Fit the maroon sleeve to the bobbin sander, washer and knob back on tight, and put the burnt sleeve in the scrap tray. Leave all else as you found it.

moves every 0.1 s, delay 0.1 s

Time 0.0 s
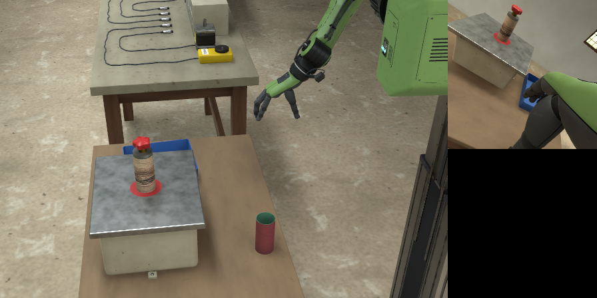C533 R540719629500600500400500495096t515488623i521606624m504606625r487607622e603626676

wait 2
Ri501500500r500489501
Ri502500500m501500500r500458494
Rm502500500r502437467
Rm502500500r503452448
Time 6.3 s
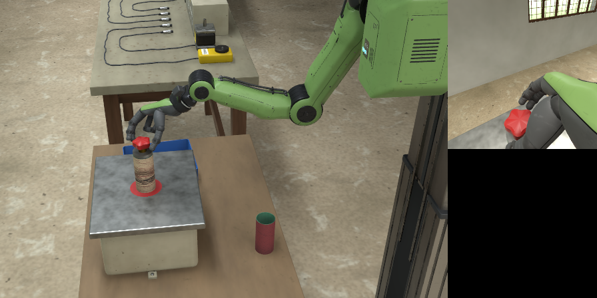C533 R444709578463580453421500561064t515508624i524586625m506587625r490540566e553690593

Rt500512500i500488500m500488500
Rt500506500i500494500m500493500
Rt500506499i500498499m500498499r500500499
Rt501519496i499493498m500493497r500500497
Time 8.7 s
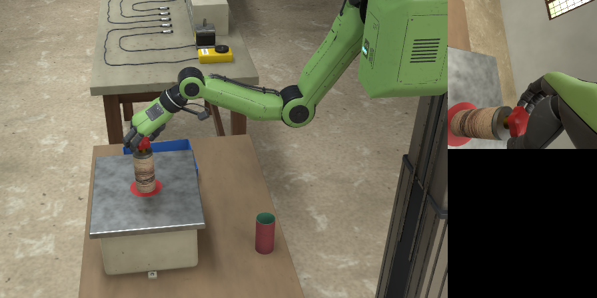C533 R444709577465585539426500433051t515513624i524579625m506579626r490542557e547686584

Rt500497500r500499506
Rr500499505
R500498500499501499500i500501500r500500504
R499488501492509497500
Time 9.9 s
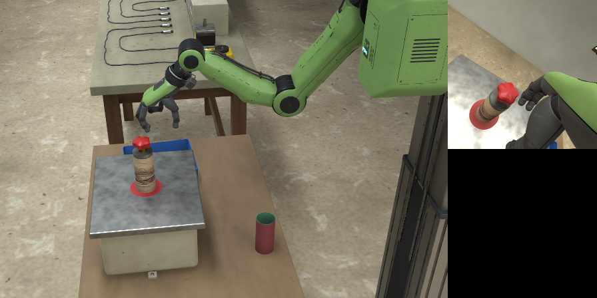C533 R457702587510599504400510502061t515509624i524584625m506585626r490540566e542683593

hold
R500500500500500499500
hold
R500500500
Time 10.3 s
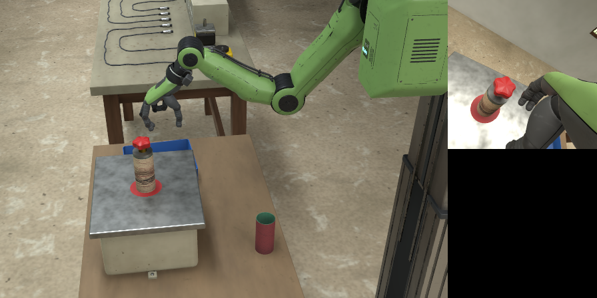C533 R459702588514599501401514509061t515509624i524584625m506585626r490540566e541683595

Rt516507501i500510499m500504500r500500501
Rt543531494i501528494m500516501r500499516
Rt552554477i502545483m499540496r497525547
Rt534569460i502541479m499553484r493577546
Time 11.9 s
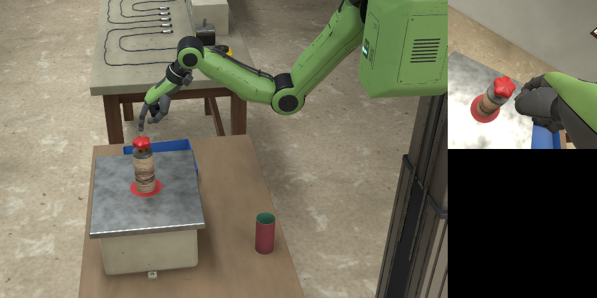C533 R459702588514599501401514508000t533580594i529610621m505539568r490537560e541682595

R502508500t500498500m500501497
R504515499
R504517498
R503515497500499500500
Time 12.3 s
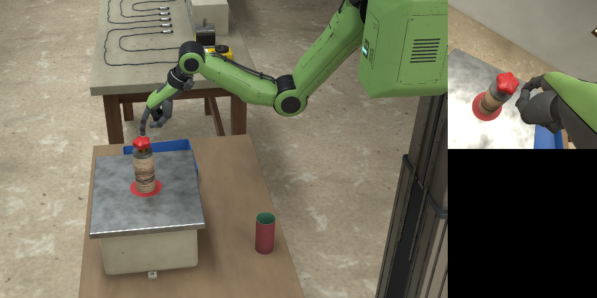C533 R460706588514599501401514508000t533578594i529610621m505540564r490538559e543684595

R498508495500498500500
R494503493500498500500
R490500492500497500500
R488499489499496500500
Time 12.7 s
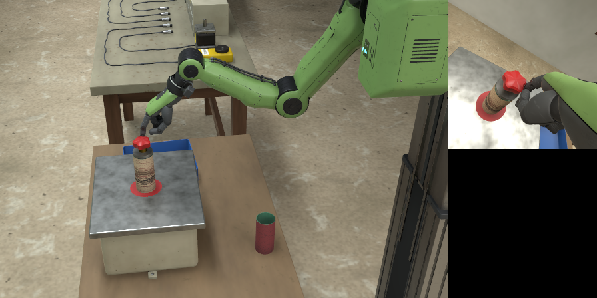C533 R459709587514599501401514506000t533578594i527609622m505540564r490538559e544684594

R489500484499495500500
R493500480499494500500i503501500
R501499478499493500500i506498501
R508499478500493500500i507495502
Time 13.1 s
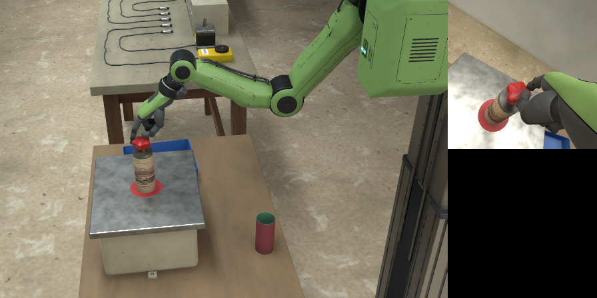C533 R454709582514599501401514500000t533578594i524617618m505540564r490538559e540682591

R515500483500494500500i507493503
R520500491500496500500i504492504
R520501500500499499500i500491504
R516501506500501499500i499491504
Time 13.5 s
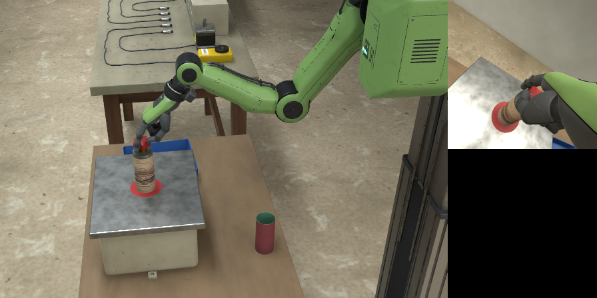C533 R459709576513599501401513493000t533578594i535616618m505540564r490538559e543684587

R512502513501504499500i497489504
R508502518501506499500i495490504
R502502521501507499500i492492503
R495502522501507499500i491499501
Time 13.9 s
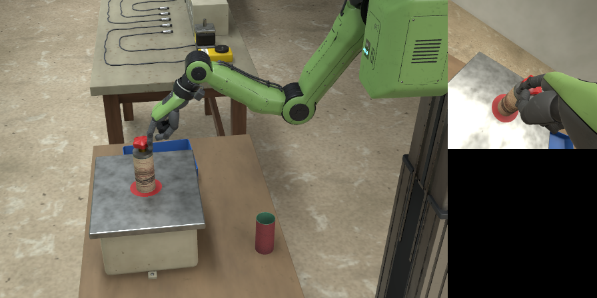C533 R464709579513599501401514498000t533578594i536600624m505540564r490538559e547687589

R487501518501506499500i493503500
R482500511500504500500i495505499
R481499502i497508498
R483499495500499500500i499510498
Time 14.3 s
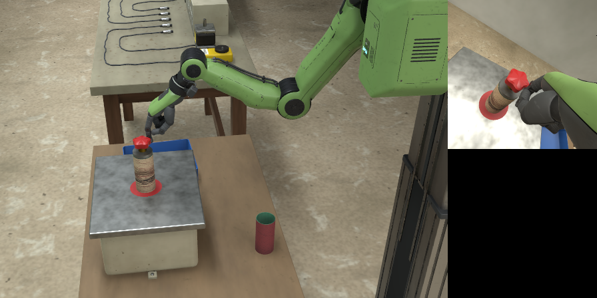C533 R460709586514599501401514505000t533578594i525595626m505540564r490538559e545685593

R486498487500496500500i501511497
R490498482499494500500i504509497
R497499478499493500500i507508497
R505498476499493500500i510506498
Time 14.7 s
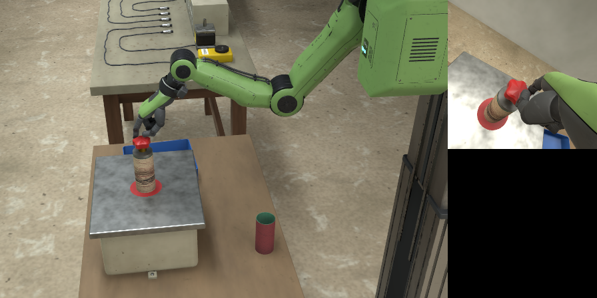C533 R454709583515599501401515501000t533578594i519612620m505540564r490538559e540682591

R513498479500494501500i510501500
R519499487500495500500i507497501
R520500498i505495502
R517501506500500500500i503494503
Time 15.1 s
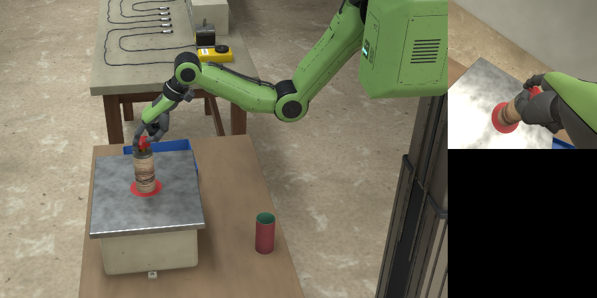C533 R459708575514599501401514493000t533578594i531620616m505540564r490538559e542683587

R513501512500503500500i500493504
R510501516501506499500i497492505
R505501520501507499500i493493504
R498502523501507499500i489494504
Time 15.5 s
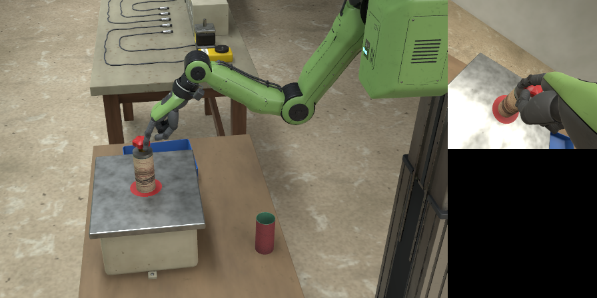C533 R464708578513599501401514497000t533578594i542612619m505540564r490538559e547686589

R489502523501507499500i486497503
R482502520500507499500i487502501
R478501510500504500500i493508498
R479500499500500500500i497510497
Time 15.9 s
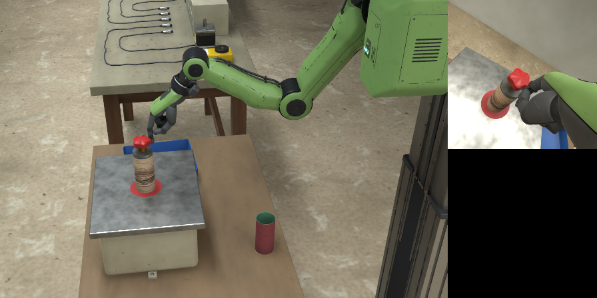C533 R461709586514599501401514504000t533578594i526597626m505540564r490538559e545685593

R485499489500497500500i499511496
R490498483499495500500i502509497
R496498480499494500500i506505498
R502498478499493500500i509503499
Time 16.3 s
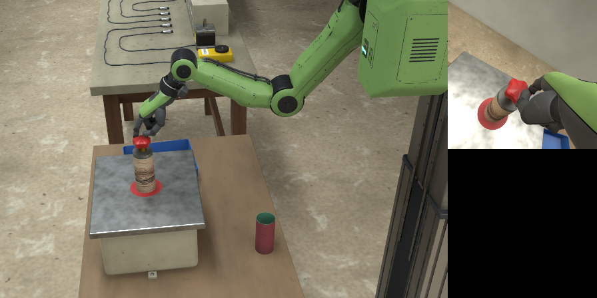C533 R454709583515599501401515501000t533578594i518613620m505540564r490538559e540682591

R510497479500493501500i510498501
R517498484500494501500i508496502
R521500494500497500500i504494503
R519501504500500499500i503493503
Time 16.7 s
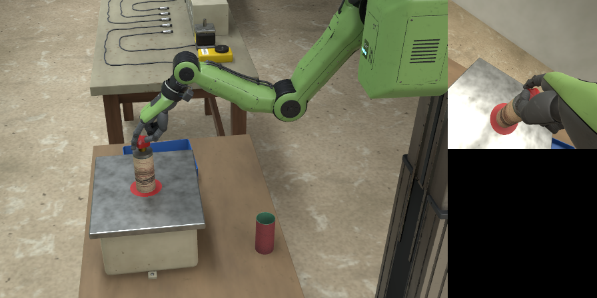C533 R458708575514599501401514493000t533578594i530619617m505540564r490538559e542683587

R514501511500503499500i500492504
R511501515501505500500i498491504
R506502519501506499500i494491505
R500502523501507499500i491493504
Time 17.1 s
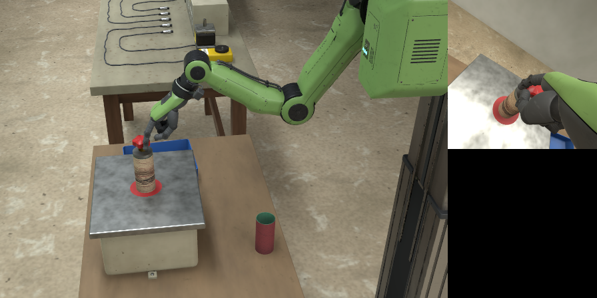C533 R464708578513599501401513496000t533578594i540610620m505540564r490538559e547686588

R492502524501508499500i489496503
R484502520i491501500
R479500509i495505499
R480499499i496507498
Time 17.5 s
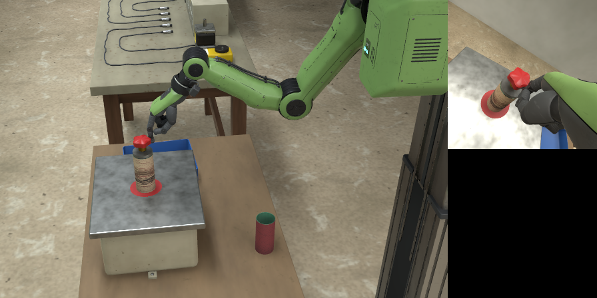C533 R461708586514599501401514504000t533578594i527596626m505540564r490538559e546685593

R484499491500499500500i499509498
R488498485499496500500i500510497
R494498481499494501500i505511496
R500498477499493501500i508506498
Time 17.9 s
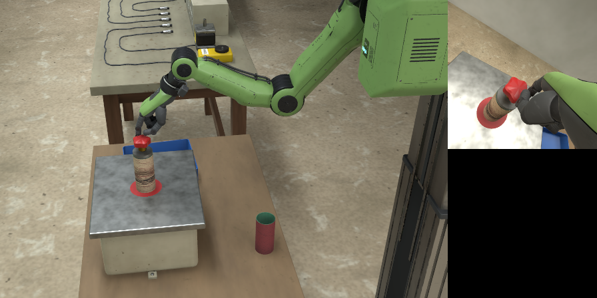C533 R455709584515599501401515502000t533578594i517608622m505540564r490538559e540682592

R508498476500493500500i510502499
R515499481500493500500i510498501
R520500492i507495503
R519500501500499500500i505494503
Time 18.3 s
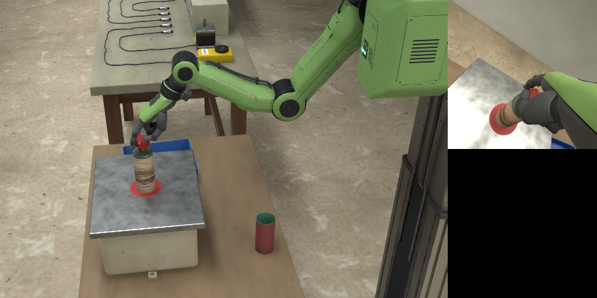C533 R457708575514599501401514494000t533578594i529620617m505540564r490538559e541683587

R516501509500502499500i501492504
R512501514501504499500i499491504
R507501518501506499500i496491504
R504501521501507499500i492492504
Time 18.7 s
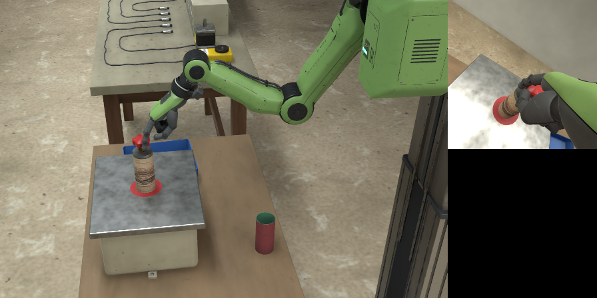C533 R463707578514599501401514496000t533578594i540613619m505540564r490538559e546686588

R506500520501506499500i489495503
R508498516500505500500i489499502
R505490509i493502500
R501482503500502499500i496504499
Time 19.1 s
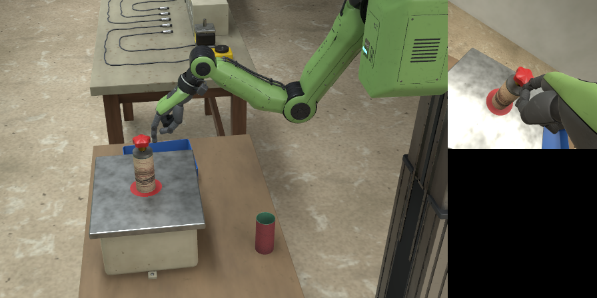C533 R467707584513599501401513502000t533578594i530604623m505540564r490538559e549688592

R492482504501503499500i499506498
R484488509501504500500i501505498
R481495511500504500500
R483500510500503500500
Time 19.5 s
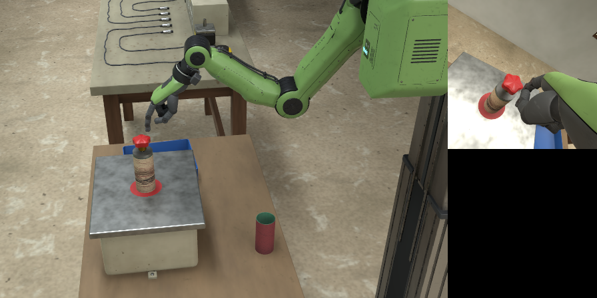C533 R462700586514599501401514507000t533578594i528610621m505540564r490538559e544684593

R491501506
hold
R501500500500500500500
hold
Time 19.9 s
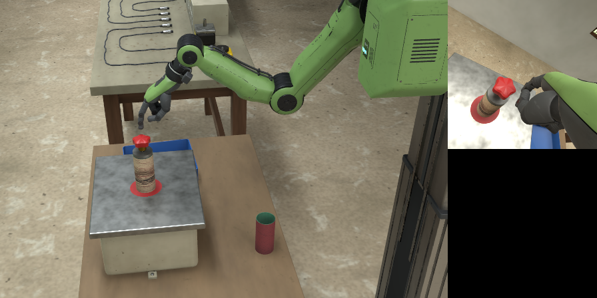C533 R459700588514599501401514508000t533578594i529610621m505540564r490538559e541682595

hold
R500500500t500494508i499499501m500499504
Rt497473523i498498502m500499521r500500501
Rt490436531i496497503m500526552r500501504
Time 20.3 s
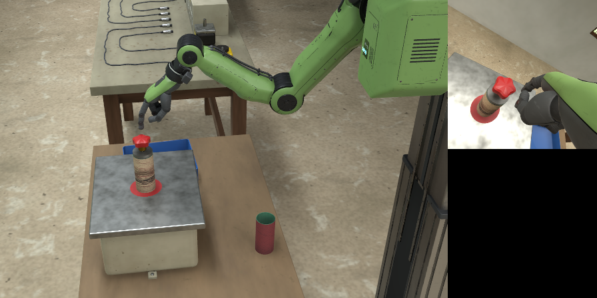C533 R459700588514599501401514509000t533574600i528610622m505539567r490538559e541682595

Rt487427521i496496503m501559554r500502506
Rt486442505m501557533r500502506
Rt491468496i499498501m501536507
Rm500517500
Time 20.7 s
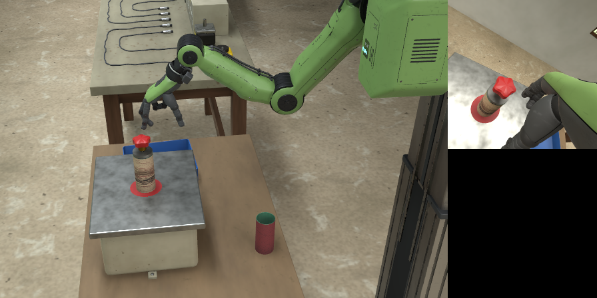C533 R459700588514599501401514509088t518497626i524604625m506594626r490539565e541682595

hold
Rm500505500
R499500499499501501500t499504501i500497501m500496499
R493500495495507505500t499511501i500489501m500489499
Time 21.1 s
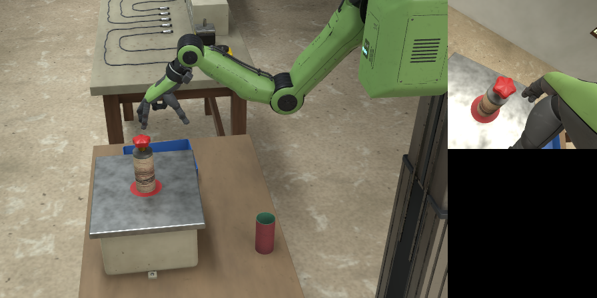C533 R459700588514599501401514509096t516489623i524605624m506606626r490540566e541682595

R485499490490514509500t500513501i500487501m500489500
R478499485483521513500t500512500i500489500m500488500
R474501482478525516500t500511499i500490499m500488500
R477507484479521513500t500504500i500499500m500497500
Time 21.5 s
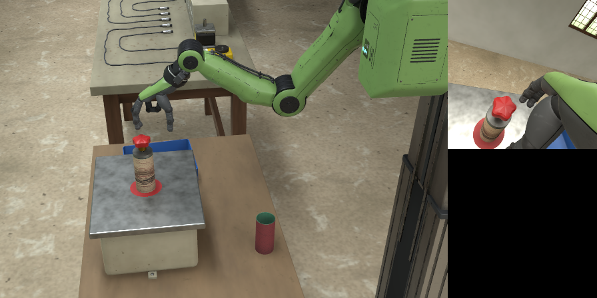C533 R451700582497598480405503531071t515504625i524590626m506590625r490540566e542683593

R484513489485514509500t501515500i500492500m500492500r500501498
R491517494492507505500t500504500i500498500m500498500r500501500
R497517498t500511499i500493499m500494499r500500498
R500511500t499498500i500498500m500497500r500500501
